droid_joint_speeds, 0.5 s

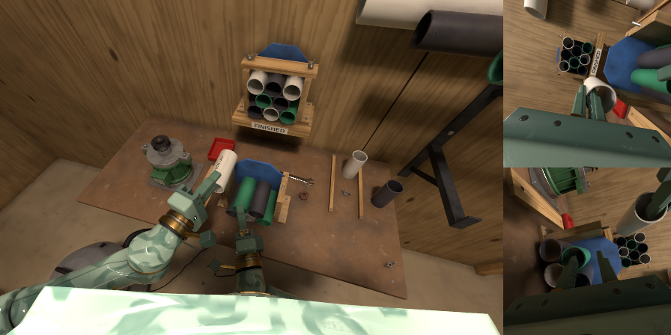R joints 8 9 -76 85 -69 -73 35, 353 49 108, 97 22 -2, 3 -2 100, 36. L joints 1 45 -52 130 -53 -41 8, 382 106 244, 89 -45 -4, -4 0 -100, 6. Torso joints 416. Base. Head 3 54. Camera 114 5 663, 59 3 -81, 5 -100 0

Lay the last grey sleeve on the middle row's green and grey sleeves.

[-0.47, 0.45, 0.49, 0.97, 0.68, -0.15, -0.05, 0.68, -0.03, -0.28, -0.11, -0.39, -0.56, 0.06, 0.33, 1.00, 0.001, 0.000, 0.000, 0.000, 0.00, 0.00]
